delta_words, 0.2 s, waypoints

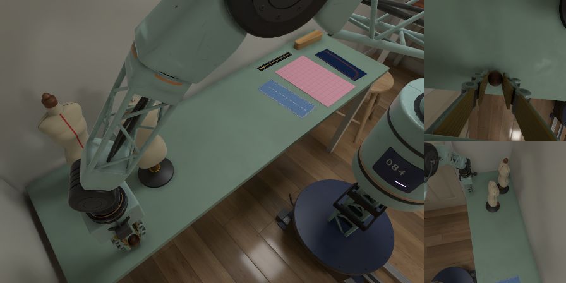R -240 812 254, -1 100 0, 80 1 60, 32. Camera 858, 0 80 61, 100 0 0

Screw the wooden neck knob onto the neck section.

R right 1 up 42 away 10 ccw 1 close 12
